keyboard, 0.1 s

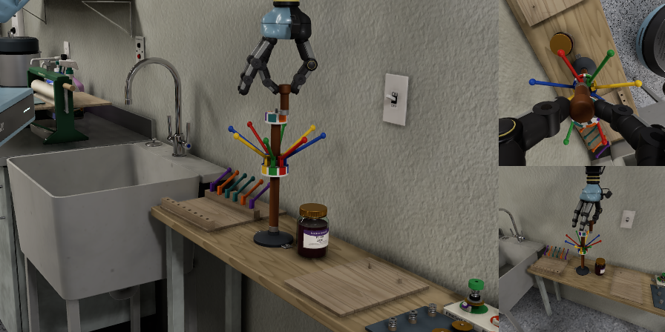R 84 208 1544, 1 100 0, -99 1 -12, 22, tips 0 -24 175, 30 98 175, 0 22 177, -30 95 176. Camera 612, 0 25 97, 100 -1 0

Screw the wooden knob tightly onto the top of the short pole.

> a4 r3 w14 x15
